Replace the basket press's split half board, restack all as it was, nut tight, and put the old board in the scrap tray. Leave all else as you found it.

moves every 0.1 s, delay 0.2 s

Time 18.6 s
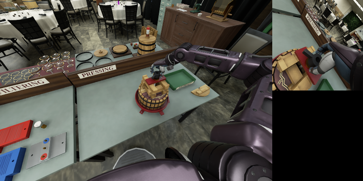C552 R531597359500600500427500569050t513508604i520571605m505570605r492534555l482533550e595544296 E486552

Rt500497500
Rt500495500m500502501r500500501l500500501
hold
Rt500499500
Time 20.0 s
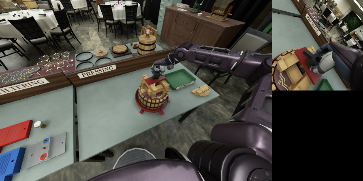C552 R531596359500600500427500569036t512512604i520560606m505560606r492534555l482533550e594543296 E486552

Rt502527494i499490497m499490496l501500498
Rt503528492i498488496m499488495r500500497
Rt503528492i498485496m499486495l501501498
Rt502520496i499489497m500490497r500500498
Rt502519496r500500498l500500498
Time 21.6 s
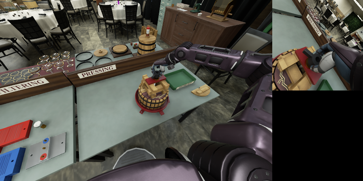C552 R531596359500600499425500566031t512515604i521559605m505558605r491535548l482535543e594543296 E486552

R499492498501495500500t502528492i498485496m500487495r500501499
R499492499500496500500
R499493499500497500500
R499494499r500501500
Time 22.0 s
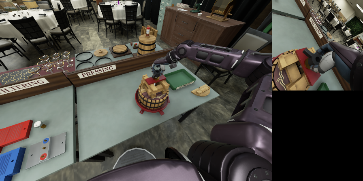C552 R531594359500600500421500561031t512515604i520559605m505558605r491535547l482535543e594543296 E486552

hold
hold
hold
R498488498
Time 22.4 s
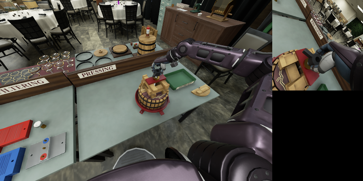C552 R531593359500600500419500559031t512515604i521559605m505558605r492536547l482535543e594542296 E486552

R496478498
R486471496
R473474493500501499500
R457485490500503499500
R448499488500505500500
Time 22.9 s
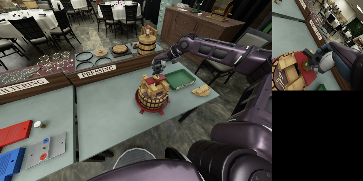C552 R529585358500600500419500559031t512515604i521559605m505558605r492536547l482535543e592539297 E486552

R445514488500506500500e474492522
R446524488500507500500e469493524
R449531488500508500500t504528492
R452535488500509501500
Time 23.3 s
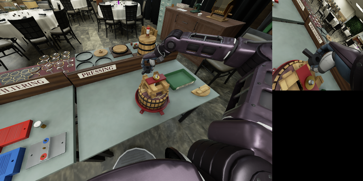C552 R510587354501600500423501564031t512515604i521559605m505558605r492536547l482535543e583536305 E486552

R455537489500509501500
R456539490500509500500
R457540490500510500500
R456541490501510500500
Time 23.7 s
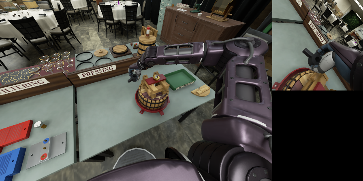C552 R492601351500600500431500572031t513515605i521559605m505558605r492536547l482535543e569540315 E486552

R457541490501510501500
R457540490501510500500
R458539490500510500500e451530508
R456539490500509500500e449530504
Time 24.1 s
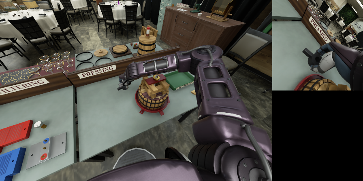C552 R476617347500600500441500580031t513515605i521559605m505558605r492536547l482535543e552552321 E486552

R456539489500509500500e449532499
R455538489501508500500e448532495
R455537489501507500500e448532490
R454538490500506500500e448533485
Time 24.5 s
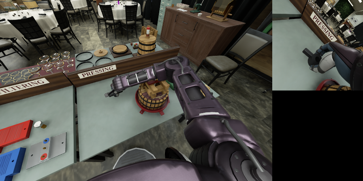C552 R460632343501600499451501587031t513515605i521559605m505558605r492536547l482535543e533564321 E486552

R456537490500505500500e449530481
R458536491501504500500e453534476
R466530492t501528491m500489496e464533475
R475522494e476530477
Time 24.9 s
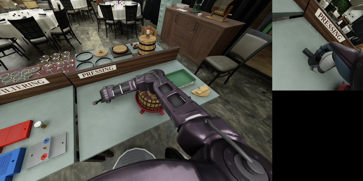C552 R443647340501600499457501590031t514515605i521559605m505558605r492536547l482535543e513576314 E486552

R488513497e487517486
R496505499
hold
hold
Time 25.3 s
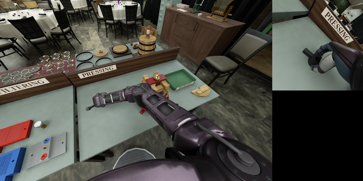C552 R435654338501600500458500591031t513515604i521559605m505558605r492536547l482535543e507583308 E486552

hold
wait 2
R501498500
hold
hold
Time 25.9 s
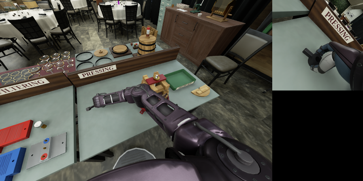C552 R435655338501600500458500591031t513515604i521559605m505558605r492536547l482535543e507584308 E486552

hold
R500511499499500501500e499513494
R501523499e498524487
R501529499e497528482
R501523499t503527492i497484495m500488496e496522483
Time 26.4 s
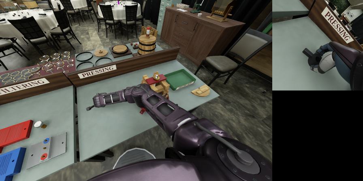C552 R435656339500600500458500591031t513515604i521559605m505558605r492536547l482535543e507585308 E486552

R501517499e496516487
R501513499e496511490
R500507499e497507494
Re498503497
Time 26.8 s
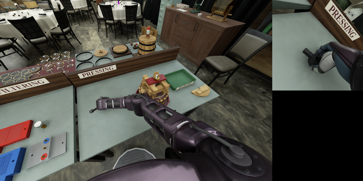C552 R435666339500600499458501591031t513515604i520559605m506559606r492536547l482535543e505594301 E486552

R500500499
hold
hold
R500500500500500499500t501514497i499492498m500494498
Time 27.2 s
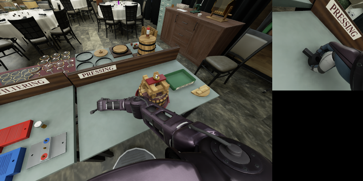C552 R435667339500600499458500591031t513515604i520559605m506558605r492536547l482535543e505595300 E486552

R500500500501500498500t500499500i500499500m500499500
Rt500498500i500502500m500502500
Rt500497500i500504500m500505500
R500500499t500492500i500511500m500512500r500500501l500500501
Rt499488500i500514500m500515500r500500503l500499503
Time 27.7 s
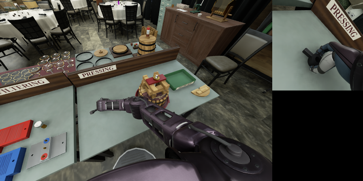C552 R435668339501600500458500591036t513512604i520561606m506560606r492536547l482535543e504595300 E486552

Rt499493500i500510500m500511500r500499504
Rt500498500r500498506l501499505
R500497499t500497500i500506500m499506500
R500486499499500501500t500494500i500508500m499508500l500499503
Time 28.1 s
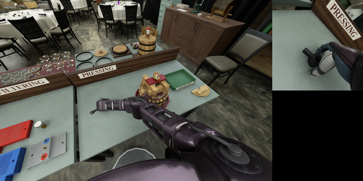C552 R435668339501600500458500591058t513503604i520573606m506574606r492535551l482534546e504595299 E486552

R501473500r500500502
R506460501r500500501l500500501
R513454502500500501500
R524450504
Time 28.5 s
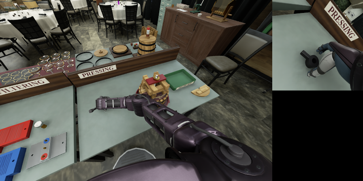C552 R436659339500600500458501591071t513497604i520581606m505582606r492534555l482533549e509592304 E486552

R533450506
R540452507
R543455508
R546458508e547470518
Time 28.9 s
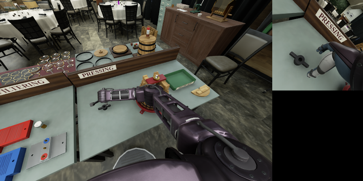C552 R447641341499600500458500591072t513497604i520581606m505582606r492534555l482533550e524586313 E486552

R547459509500501499500e547457518
R550461509e549454514
R550463509e547460507
R549462509
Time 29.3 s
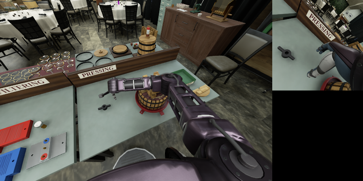C552 R464625345499600500459499591072t513497604i520581606m505582606r492534555l482533550e542572319 E486552

R548460509
R547460509
R547459509
R546459509
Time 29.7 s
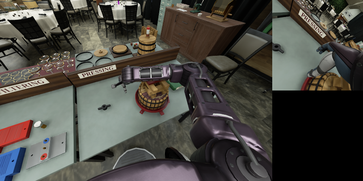C552 R483611348500600500459500591072t513497604i520581606m505582606r492534555l482533550e560561318 E486552

R547460509500501500500
R548463509e540478480
R550466509
R553471510
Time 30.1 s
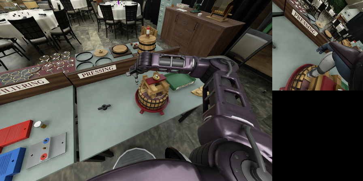C552 R501596352499600500460500592072t513497604i520581606m505582606r492534555l482533550e576553312 E486552

R555478511
R555492511
R550505510
R536517506
